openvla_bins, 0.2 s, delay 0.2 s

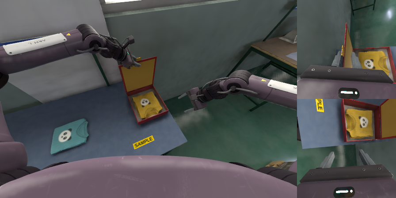R 216 32 607, -42 34 84, -36 -91 19, 80. L -68 -221 598, 51 -2 86, 36 91 -20, 30. Base. Head 0 54. Camera 696, 0 -58 -82

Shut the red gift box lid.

128 128 128 128 128 128 185 137 147 122 136 122 130 70 128 128 128 128 128
